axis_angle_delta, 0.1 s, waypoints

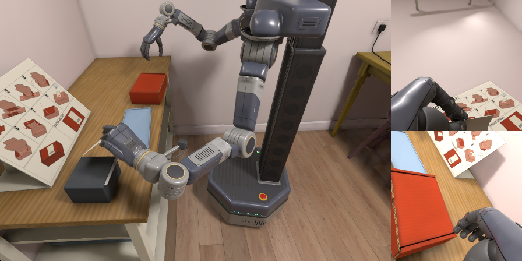R 574 -158 907, 2 2 -100, 64 77 3, 63, tips 15 8 124, 21 86 126, 4 85 126, -13 86 121, -27 89 109. L 491 513 921, 81 -42 -42, -41 12 -91, 0, tips 15 -39 124, 24 -48 125, 7 -51 125, -10 -43 56, -22 -42 51. Base. Camera 177 931 1310, 13 -77 -63, -99 -15 -2

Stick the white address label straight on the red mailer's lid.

right position: 0.0 0.0 0.0; rotation: -0.37 -0.71 -0.60 0.1; gripper: 6.2; thumb: 0.0 0.0 0.0; index: 0.0 0.0 0.0; middle: 0.0 0.0 0.0; ring: 0.0 0.0 0.0; little: 0.0 0.1 0.0
left position: 2.1 -4.5 0.2; rotation: -0.91 0.25 0.34 2.9; gripper: 0.0; thumb: 0.2 -1.4 -0.5; index: -0.1 0.4 -0.2; middle: -0.1 0.8 -0.4; ring: 0.0 0.0 0.0; little: 0.1 0.0 0.1
base: 0.0 0.0 0.0
